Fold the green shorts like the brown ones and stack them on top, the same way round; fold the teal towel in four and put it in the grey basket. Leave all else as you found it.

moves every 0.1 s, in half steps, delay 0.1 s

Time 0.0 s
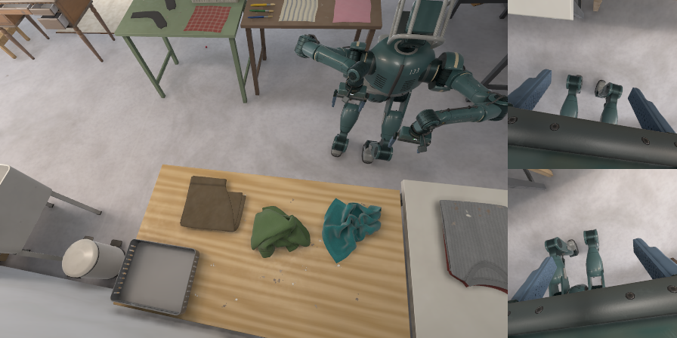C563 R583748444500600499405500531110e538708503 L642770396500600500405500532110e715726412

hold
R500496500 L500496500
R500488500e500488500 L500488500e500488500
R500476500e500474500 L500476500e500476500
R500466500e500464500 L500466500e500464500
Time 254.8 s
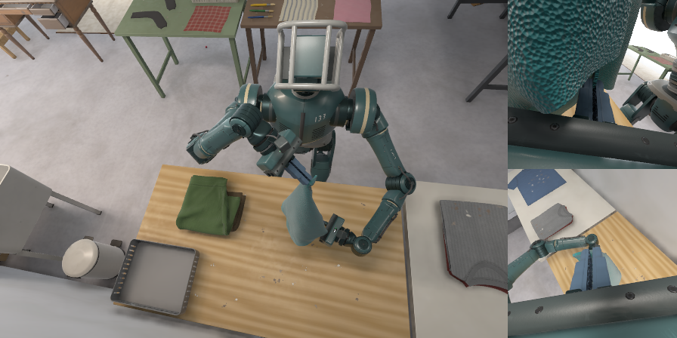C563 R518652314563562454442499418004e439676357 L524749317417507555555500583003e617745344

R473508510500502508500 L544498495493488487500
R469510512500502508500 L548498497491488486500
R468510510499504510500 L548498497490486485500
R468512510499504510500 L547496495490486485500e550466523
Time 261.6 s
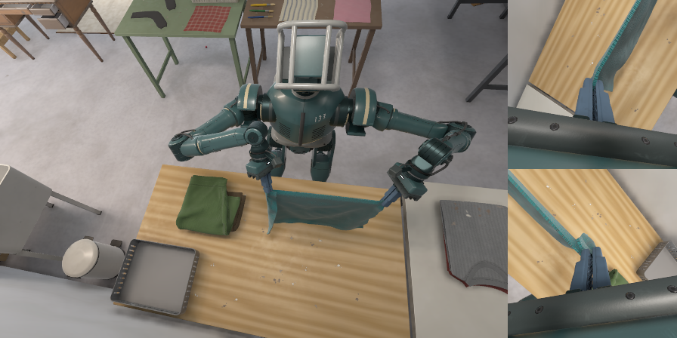C563 R490707329511582444437462432004e415691369 L582708313458582461490538592003e655705370

hold
hold
hold
hold
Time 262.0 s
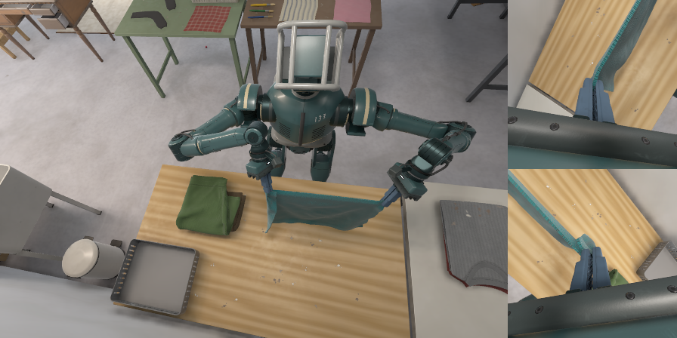C563 R490707329511582444437462432004e415691369 L582708313458582461490538592003e655705370

hold
hold
hold
hold
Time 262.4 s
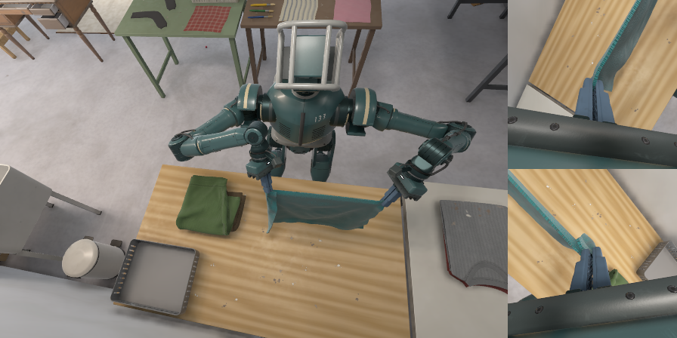C563 R490707329511582444437462432004e415691369 L582708313458582461490538592003e655705370

hold
hold
hold
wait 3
R499500501503506500500 L501500501
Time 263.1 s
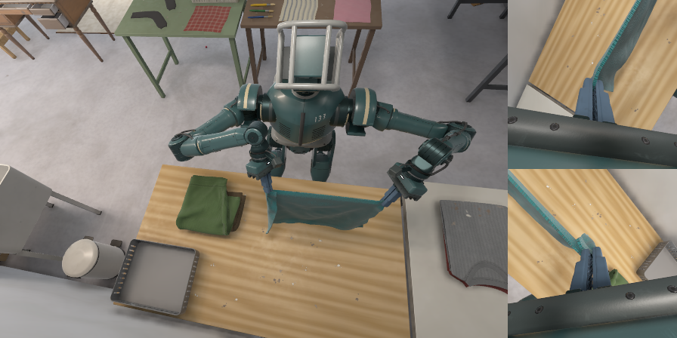C563 R490707329511582444437462432004e415691369 L582708313458582461490538592003e655705370

R500502503503512497500 L501500501501500499500
R501502504503516497500e506480500 L501500504
R501502504504522496500e510468501 L503502506501498499500
R501502507506526494500 L503502508
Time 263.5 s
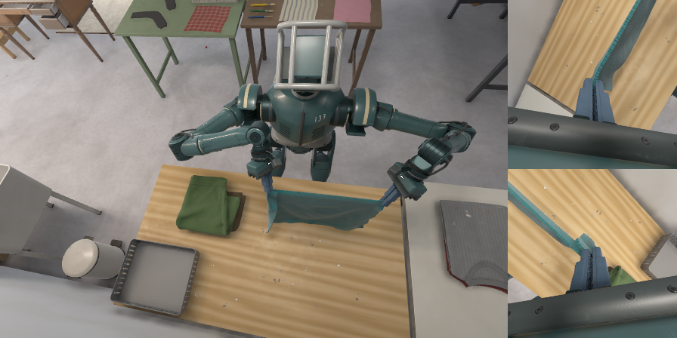C563 R491708329508583445430465438004e416690368 L582708313459583462490538592003e654705370

R503502508506528494500 L503502508501500499500
R503504508506530494500e516472496 L501502507501500499500
R503502508506530494500e516462501 L501502507501498499500
R503502508507532493500e513466501 L503502508503498497500
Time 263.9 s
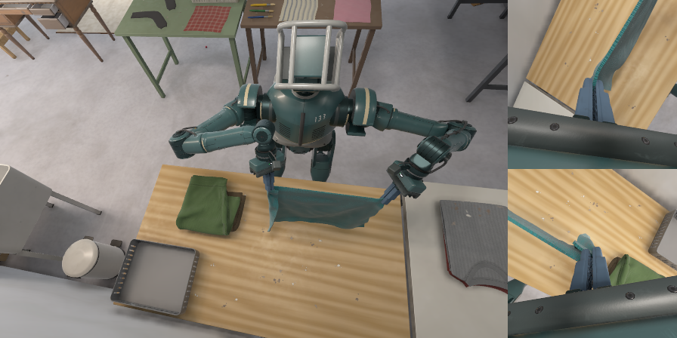C563 R491709331500585447417471453004e419684367 L582708315460584462490537592003e655705371

R503502508506530491500e513470501 L503502508
R503504508506528491500e513470504 L503504508501500499500
R503502508507530493500e514476500 L503502508
R504502507507530493500e516482496 L503502508501498499500
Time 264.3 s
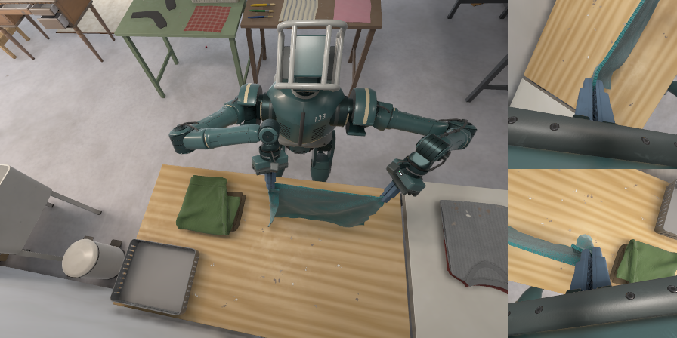C563 R492709333494587452406478472003e421677368 L583709317462585463490536593003e655705372

R504502507504528493500e513478501 L501502507
R501502507503528491500e507472510 L501502507501498499500
R503502508503530489500 L502502510
R503502508501528487500 L503502508500500497500
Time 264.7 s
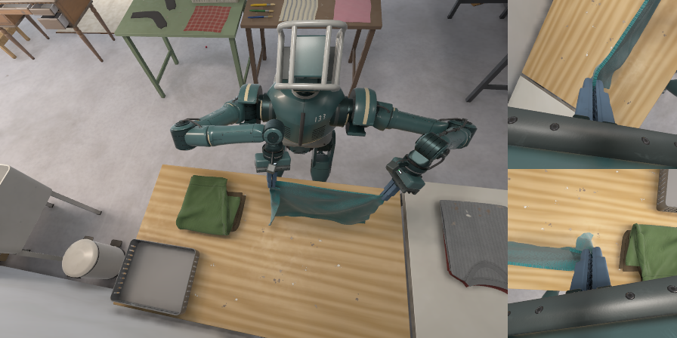C563 R493710334490589456401485493003e424672368 L583709319463586464489535593003e656705373

R503504508500526486500 L501502507503500497500
R503502508498528484500 L501502507503498497500
R503502508500528486500 L503502508
R503502508500526486500 L503502508
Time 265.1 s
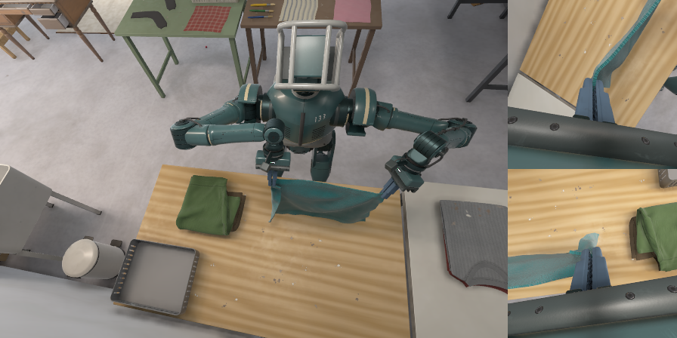C563 R494710336491590458401496514003e425672369 L584710320465587464489534593003e656705373

R504502507500526486500 L503502508501498499500
R501502507500528486500e497494506 L501502507
R501502507500528486500 L501502507501500499500
R503502508500526486500 L503502508501500499500
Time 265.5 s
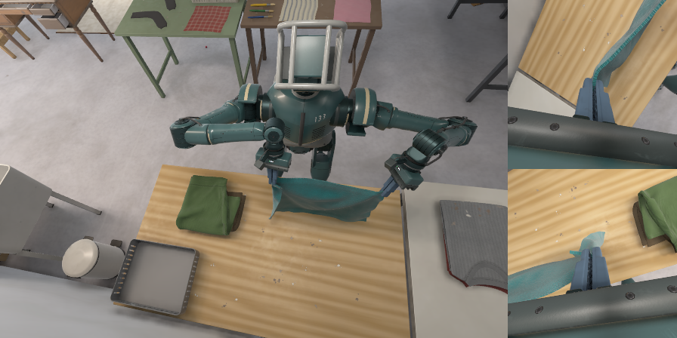C563 R494711338492591460406507534003e424671369 L584711322466587465488533594003e656704374

R503502508500526486500 L504502507501498499500
R501502507500526486500 L504502507501498499500
R501500507500522489500 L501502507
R501500504500518492500 L501502504501498499500
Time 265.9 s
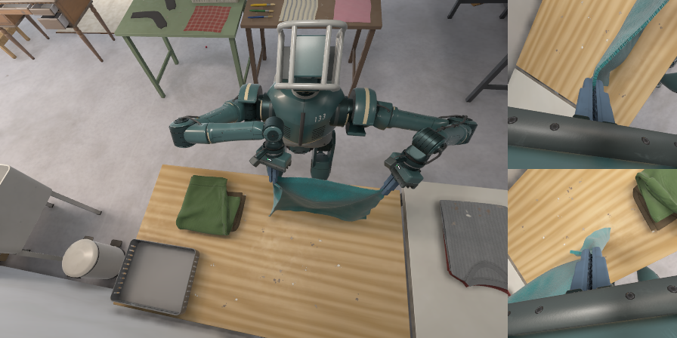C563 R495711340494592461416516551003e424671370 L585711324467588465488532594003e657704376

R500500503500512494500 L501502504
R501500501500506497500
R501500501
hold
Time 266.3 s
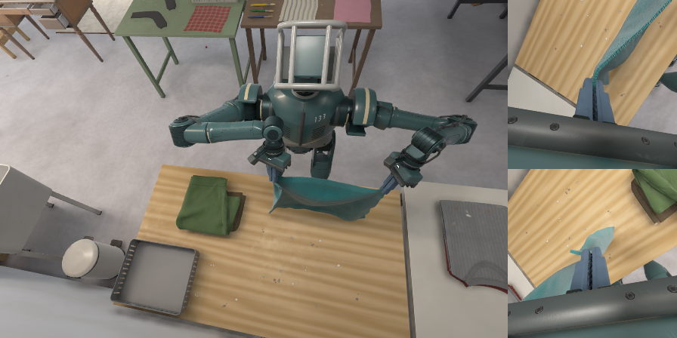C563 R495711340495592461420519557003e424671370 L585711324468588466488532594003e657704376

hold
hold
hold
hold
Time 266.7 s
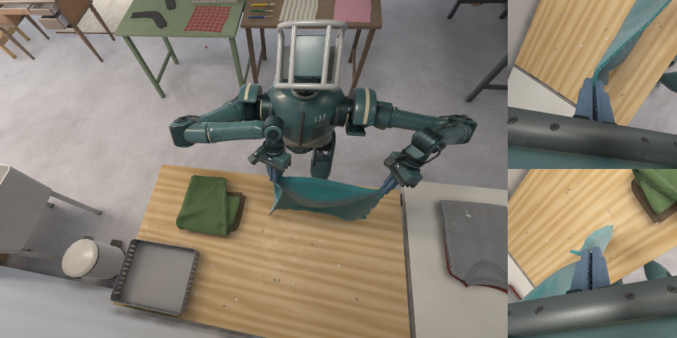C563 R495711340495592461420519557003e424671370 L585711324468588466488532594003e657704376

hold
hold
hold
hold
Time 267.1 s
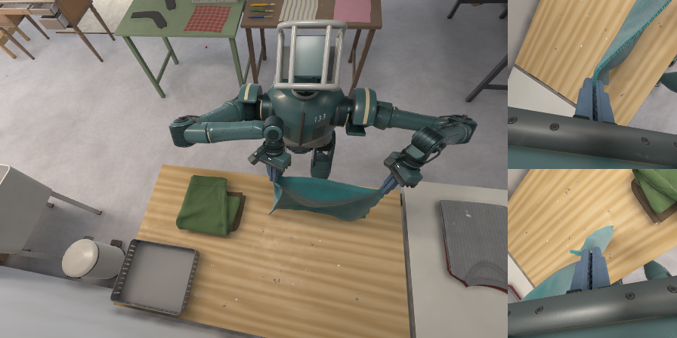C563 R495711340495592461420519557003e424671370 L585711324468588466488532594003e657704376

hold
hold
hold
hold
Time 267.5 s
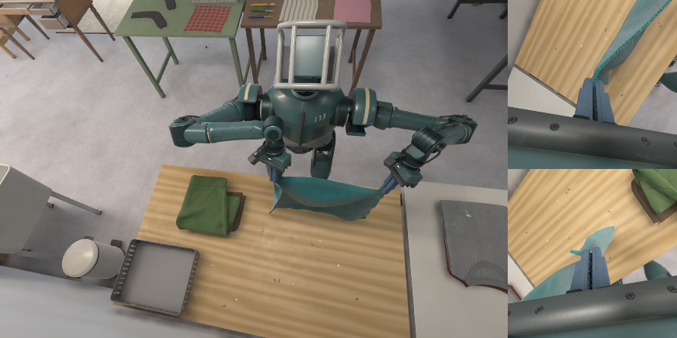C563 R495711340495592461420519557003e424671370 L585711324468588466488532594003e657704376

hold
hold
hold
hold
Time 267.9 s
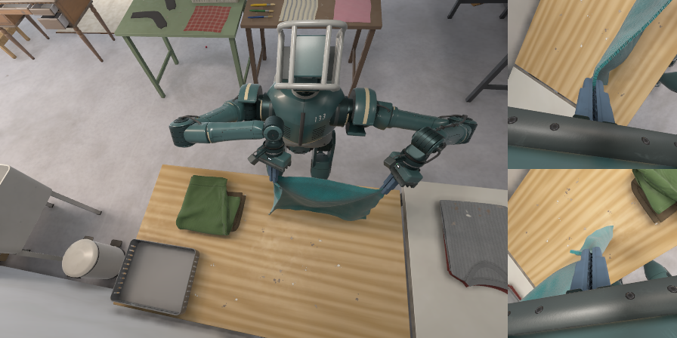C563 R495711340495592461420519557003e424671370 L585711324468588466488532594003e657704376

hold
hold
hold
hold
hold
